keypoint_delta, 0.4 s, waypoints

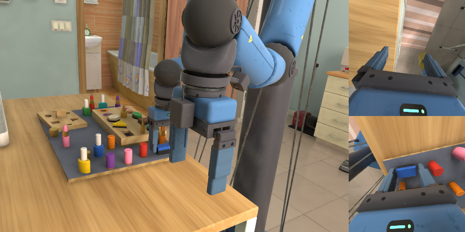R -8 373 808, 0 100 0, -87 0 -50, 59. L 49 224 407, 0 100 0, 53 0 -85, 94. Base. Camera 409, 2 32 95, 100 -7 0

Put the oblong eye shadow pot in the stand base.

R500501500487499493515499509 L500500500 B500500500
